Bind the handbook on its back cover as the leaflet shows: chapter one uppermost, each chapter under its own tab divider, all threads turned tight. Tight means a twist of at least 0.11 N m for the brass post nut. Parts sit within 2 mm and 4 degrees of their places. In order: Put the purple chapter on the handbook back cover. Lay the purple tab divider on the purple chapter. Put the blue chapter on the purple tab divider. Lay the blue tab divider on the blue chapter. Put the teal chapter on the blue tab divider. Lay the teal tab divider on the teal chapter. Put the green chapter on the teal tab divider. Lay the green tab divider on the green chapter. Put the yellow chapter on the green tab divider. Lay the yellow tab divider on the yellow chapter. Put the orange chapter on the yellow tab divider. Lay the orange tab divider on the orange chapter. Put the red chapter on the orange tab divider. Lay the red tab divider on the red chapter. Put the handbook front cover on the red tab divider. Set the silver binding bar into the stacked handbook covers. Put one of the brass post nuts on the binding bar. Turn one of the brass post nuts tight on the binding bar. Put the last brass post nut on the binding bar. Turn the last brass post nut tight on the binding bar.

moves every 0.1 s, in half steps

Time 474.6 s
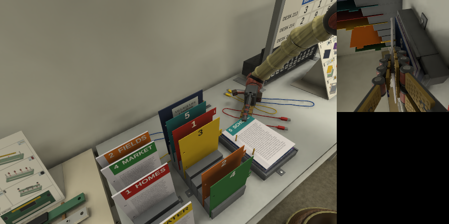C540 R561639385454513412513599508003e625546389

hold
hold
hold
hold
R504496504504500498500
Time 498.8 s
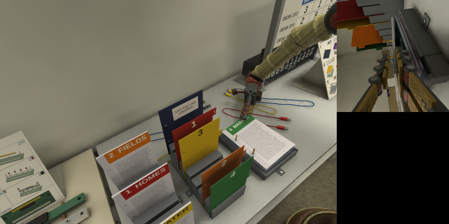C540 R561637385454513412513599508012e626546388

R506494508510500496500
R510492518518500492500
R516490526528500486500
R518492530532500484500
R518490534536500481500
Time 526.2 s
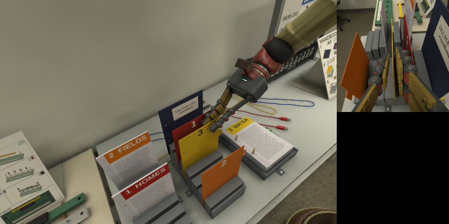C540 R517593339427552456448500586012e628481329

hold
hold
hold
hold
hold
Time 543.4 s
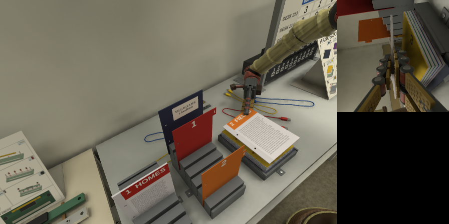C540 R561629384460512409513599507003e625543386

R504512498
R504512498
R502510498
hold
hold
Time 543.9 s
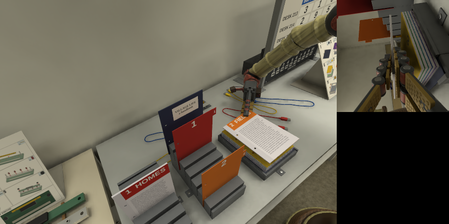C540 R561631385460508409511599504003e625547386

hold
R502492496
R502482496
R502474498
R504472498
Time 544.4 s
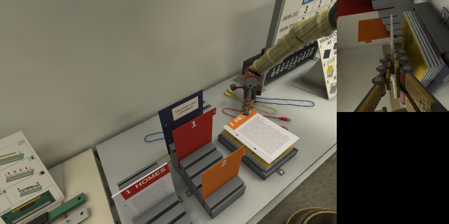C540 R561628384460512409513599508003e625542385

R504480498
hold
hold
hold
R502498500
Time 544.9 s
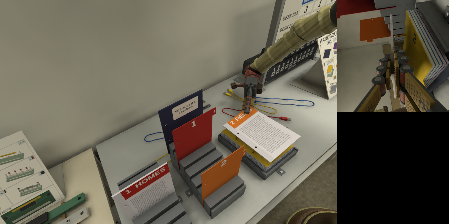C540 R561627384460512409513599507003e626541385

R502500500
R502504498
R502508498
R502512498
R502512500
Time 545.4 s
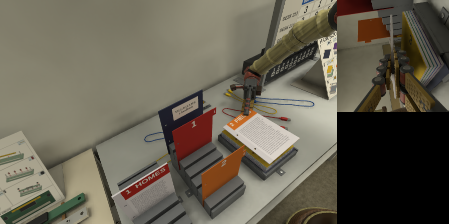C540 R561630384460512409513599507003e625543386

R502512498
R502514498
R502512498
hold
hold
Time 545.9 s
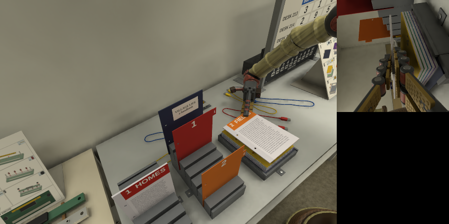C540 R561631385460508409510599504003e625547386

hold
R502492496
R502482496
R502474498
R502472498
R504480498
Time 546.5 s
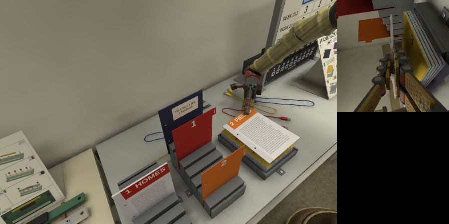C540 R561628384460512409513599508003e625541385

hold
R502494500
hold
hold
R502498498
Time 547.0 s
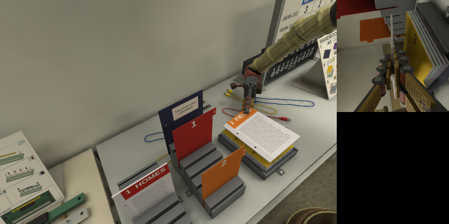C540 R561627384460512409513599507003e626541385

R502500498
R502506498
R504508500
R504512500
R502512498
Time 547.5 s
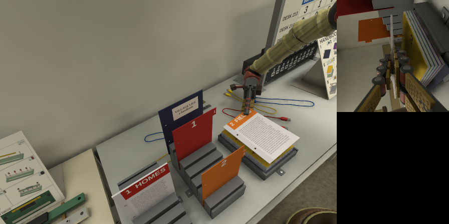C540 R561629384460512409513599507003e625543386

R502514498
R502514498
R502512498
Re502510494
hold
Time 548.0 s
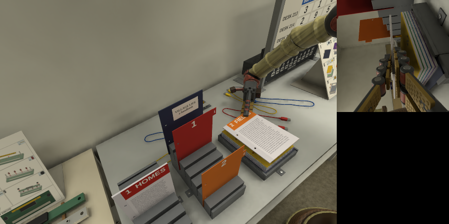C540 R561631385460508409510599504003e625548386

hold
hold
R502492496
R502480496
R502472498
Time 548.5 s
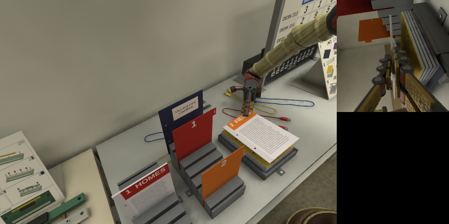C540 R561630384459510409512599506003e625545386

R502472498
R502482498
R502490498
hold
hold
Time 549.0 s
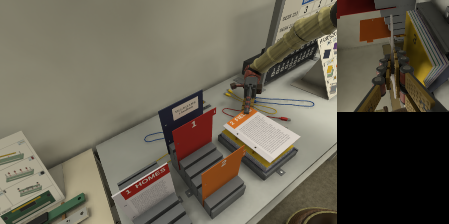C540 R561627384460512409513599507003e626541385

R504498496
R506500494
R504504494
R502508498
R502510498
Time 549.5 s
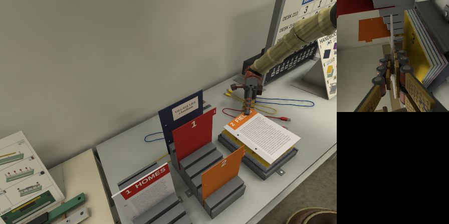C540 R561628384460512409513599507003e626542385

R502512500
R504512498
R504514498
R502512498
hold
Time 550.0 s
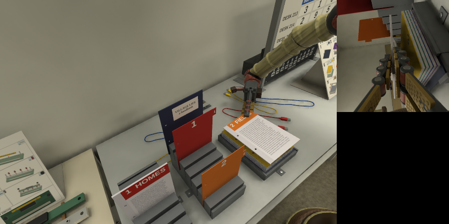C540 R562631384459508409510599504003e625547386

hold
hold
R502492496
R502480496
R502472498
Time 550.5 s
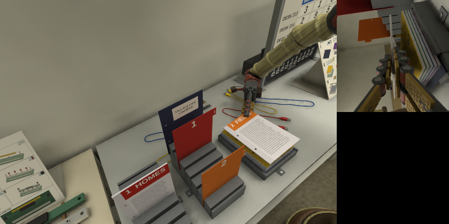C540 R562630384459510409512599506003e625544386

R502472498
R504482498
R502490500
hold
hold
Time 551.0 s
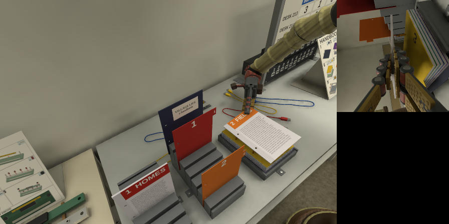C540 R561627384460512409513599507003e626541385

hold
R504496498
R504500498
R504506498
R504510500
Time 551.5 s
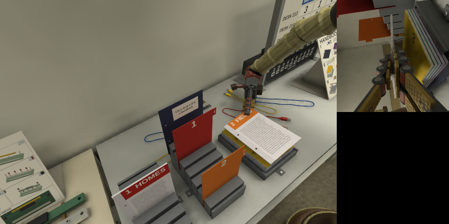C540 R562628383460512409513599507003e626541385

R502510500
R502510500
R502514498
R502516498
hold
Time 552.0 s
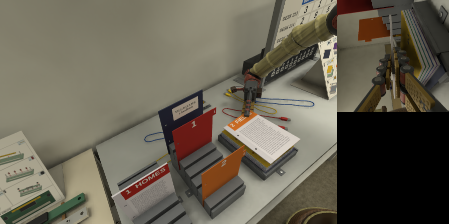C540 R562631384460508409510599504003e625546386

R502508496
R502504496
hold
hold
R502492496
R502480496
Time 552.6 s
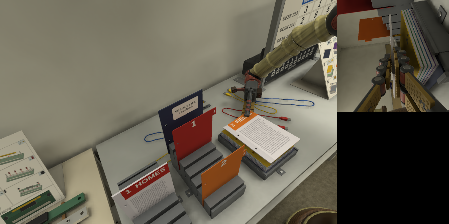C540 R562631384459508409510599504003e625546386

R502472498
R502472498
R502480498
hold
hold
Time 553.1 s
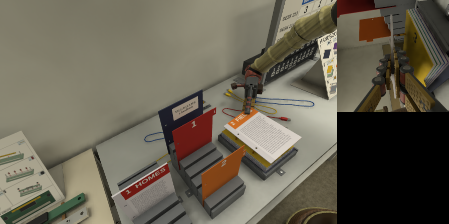C540 R562627384460512409513599508003e626540385

hold
R500498498
R500500498
R500504498
R500508498
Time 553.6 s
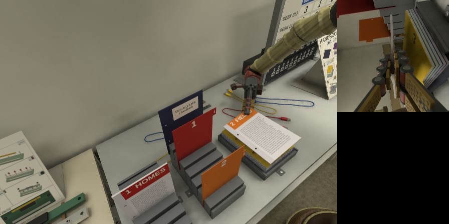C540 R561628383460512409513599507003e625541385

R502510498
R502512500
R502512500
R502514500
R502512498
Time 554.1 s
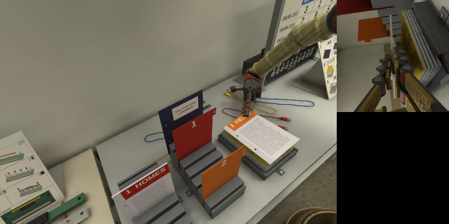C540 R561631384460509409511599505003e625546386

hold
hold
hold
R502492498
R502480498
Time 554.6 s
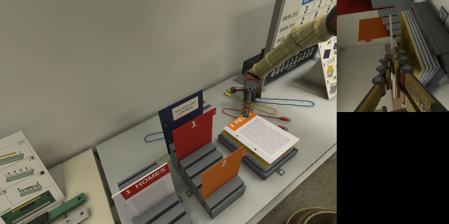C540 R561631384460509409511599505003e625546386

R502472498
R504472498
R504480498
hold
hold
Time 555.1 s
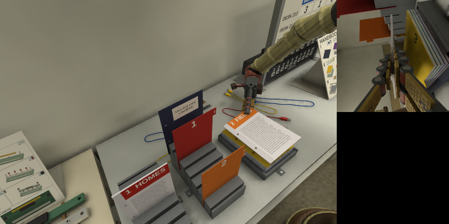C540 R561627383460512409513599508003e626540385

hold
hold
R502496504
R500496510
R500498510
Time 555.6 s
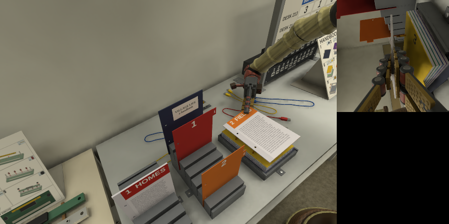C540 R561627385460512409513599507003e626541385

R500500504
R502506498
R502510498
R504512498
R502512498
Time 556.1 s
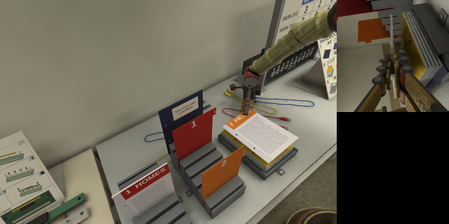C540 R561630385460512409513599507003e625544386

R502512498
R502512498
hold
R502500500
hold
hold
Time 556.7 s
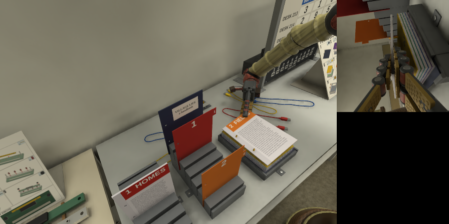C540 R561632385460512409513599507003e625546386

R502502498
R502508498500500500510
R502508498500500500506
hold
hold
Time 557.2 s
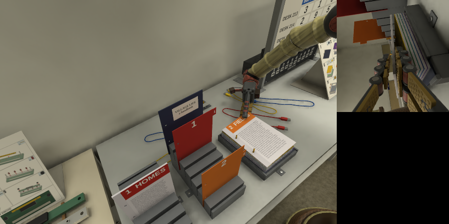C540 R561634385460512409513599508012e625548386

hold
hold
R504496500502500500500
R506494508510500496500
R510492518518500492500
R514490528528500488500
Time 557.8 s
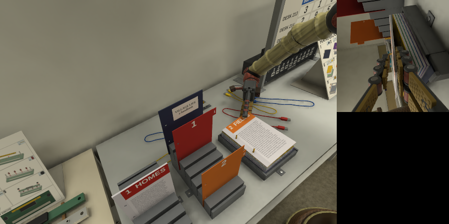C540 R562634387460519410516598513012e626544386

R518492532534500486500
R516490534536500485500
R516490534536500485500
R516490534538500483500
R516486530538498485500
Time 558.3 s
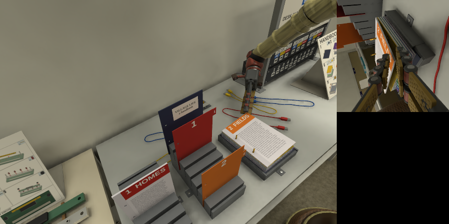C540 R565633395464549421528587541012e629526383

R508462506532496500500
R500438478526492514500
R491432454524490524500
R487440438524488528500
R485452432522488528500
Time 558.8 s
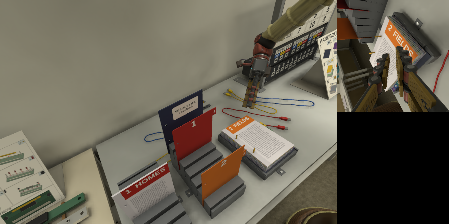C540 R565621389462563433515576563012e632504371

R483456432522488528500
R483458432522488530500
R483458432522488530500
R483458430522488530500
R483460430522488530500
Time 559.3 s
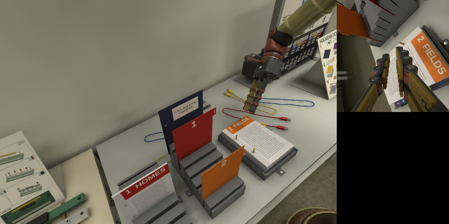C540 R560611372451565442491562578012e635488354

R483460430522488530500
R485460430522488530500
R483460430522486530500
R483460430522486530500
R481462430520488530500
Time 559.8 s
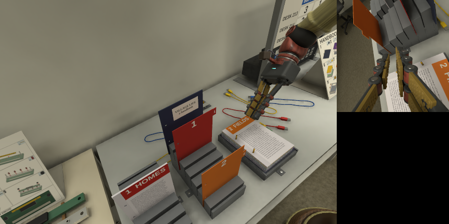C540 R554602354441563449468539586012e640478338

R483462430520488530500
R481464428522488530500
R479464426522488530500
R471468422522488530500
R465476423520488530500
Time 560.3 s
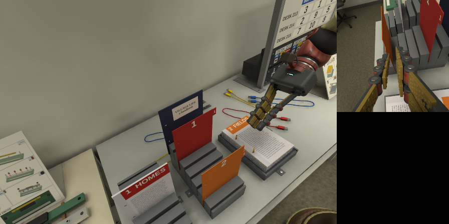C540 R548593336430556455452511587012e646473323

R455498431514492522500
R447518443508496512500
R447528459
R456526471
R468522478498500502500
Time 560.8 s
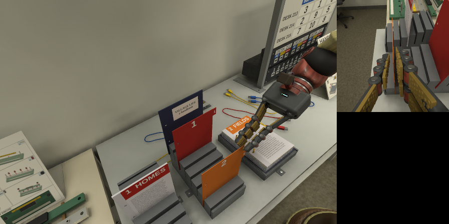C540 R535598322427552456448500585012e640478319

R474516480
R480514484
R482510486
R492506492
hold
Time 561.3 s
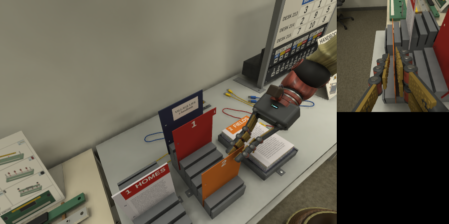C540 R529602318427551455448500585012e635482319

hold
R504496500
hold
R502498500500500500488
hold
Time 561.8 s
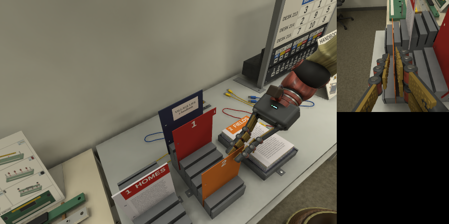C540 R529602318426551456448500586012e635482319

hold
hold
hold
hold
hold
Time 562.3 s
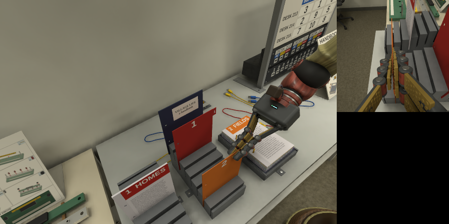C540 R529602318426551456448500586001e635482319

hold
R508488502
R518472508
R530454518
R542440523
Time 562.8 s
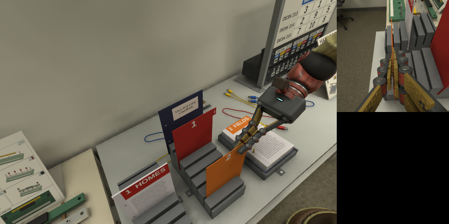C540 R533596321426551456449499586000e639479318

R550428527
R556416531
R557426541492500494500
R551452553482500486500
R539486559472500480500
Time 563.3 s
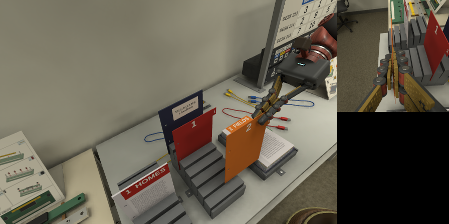C540 R546581331429552453449509586000e651469317

R527510560468502478500
R521522554466502476500
R519526550468504476500
R519526548470504476500
R519528546470504478500
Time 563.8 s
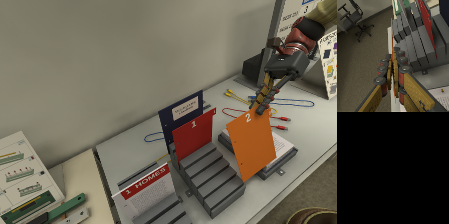C540 R551587345438550439457543579000e643474333

R517530548468504478500
R515530548468504478500
R515530548468504478500
R515530546468504478500
R515532546468504478500
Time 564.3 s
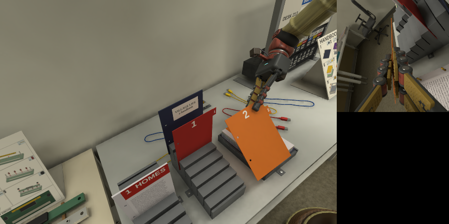C540 R554596357445542428470571564000e635486350

R515532546470502478500
R515532546470502478500
R515530548468504478500
R515532546468504476500
R513532548468504478500
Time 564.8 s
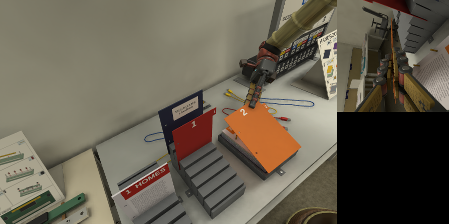C540 R557604369451531418488590541000e630502366

R513534546470504478500
R515538546470504478500
R513538544470504478500
R513540538472504480500
R510540534478504484500
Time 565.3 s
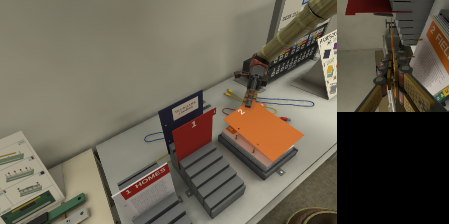C540 R560615381454518413506598517000e628522379

R508542528482504488500
R506542520486502490500
R504538510490502494500
R504532504
R504528500
